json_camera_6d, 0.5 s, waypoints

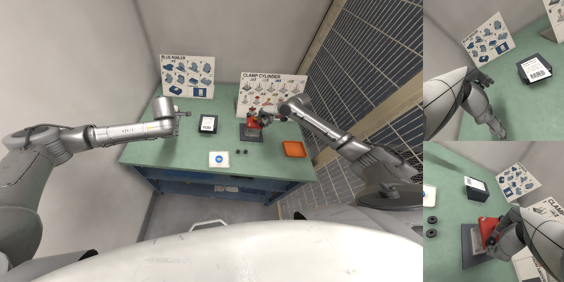R 299 -102 831, 1 58 82, -72 -56 41, 9, tips 16 32 134, 17 68 135, 7 47 71, -11 44 63. L -173 -87 732, 0 58 81, 16 80 -57, 104, tips 9 10 133, 25 -112 135, 6 -113 135, -11 -113 131. Base. Camera 755, 0 -58 -82
{"right": {"position": [0.299, -0.102, 0.831], "rotation": [-0.697, 0.590, -0.408, -0.717, -0.564, 0.411], "gripper": 0.009, "thumb": [0.016, 0.032, 0.134], "index": [0.017, 0.068, 0.135], "middle": [0.007, 0.047, 0.071], "ring": [-0.011, 0.044, 0.063]}, "left": {"position": [-0.173, -0.087, 0.732], "rotation": [0.988, -0.127, 0.091, 0.157, 0.804, -0.573], "gripper": 0.104, "thumb": [0.009, 0.010, 0.133], "index": [0.025, -0.112, 0.135], "middle": [0.006, -0.113, 0.135], "ring": [-0.011, -0.113, 0.131]}, "base": [0.000, 0.000, 0.000]}

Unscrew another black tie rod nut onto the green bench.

{"right": {"position": [0.299, -0.101, 0.831], "rotation": [-0.869, 0.402, -0.289, -0.495, -0.704, 0.510], "gripper": 0.014, "thumb": [0.015, 0.029, 0.134], "index": [0.016, 0.071, 0.135], "middle": [0.007, 0.047, 0.073], "ring": [-0.011, 0.043, 0.064]}, "left": {"position": [-0.174, -0.086, 0.732], "rotation": [0.988, -0.128, 0.091, 0.157, 0.804, -0.573], "gripper": 0.104, "thumb": [0.009, 0.010, 0.133], "index": [0.025, -0.112, 0.135], "middle": [0.006, -0.113, 0.135], "ring": [-0.011, -0.113, 0.131]}, "base": [0.000, 0.001, 0.000]}
